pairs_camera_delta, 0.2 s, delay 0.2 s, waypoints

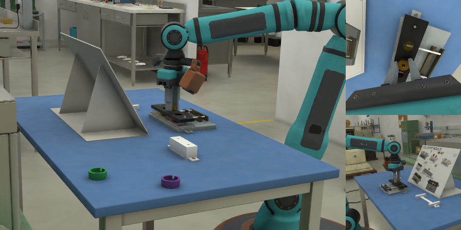R -2 -29 1842, -3 97 24, 57 -18 80, 27. Camera 476, 3 -97 -24

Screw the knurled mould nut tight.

position x=+0 y=+0 z=+0 rotation rx=-1.8 ry=+57.9 rz=+14.3 grip=-10
